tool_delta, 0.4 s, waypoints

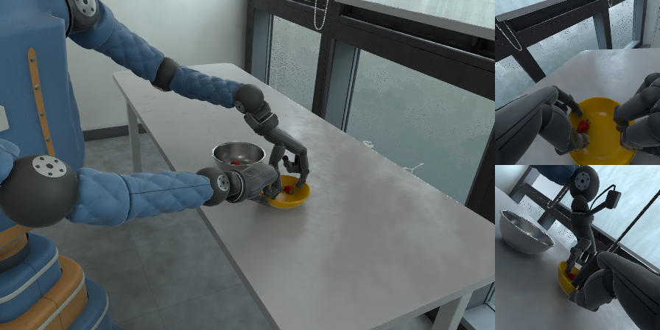R 67 504 779, 36 86 37, 58 -52 63, 0, tips 17 37 123, 24 53 125, 6 51 125, -13 41 58. L 124 503 848, 0 97 -26, -100 0 -2, 19, tips 17 -22 124, 26 -71 125, 6 -44 75, -13 -40 67. Camera 538, 2 48 88, 100 -5 0

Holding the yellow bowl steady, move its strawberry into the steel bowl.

R500500500t501511497i500494498m500494497r500501498 L495508510500500500501t500500500i500500500m500500500r500500500
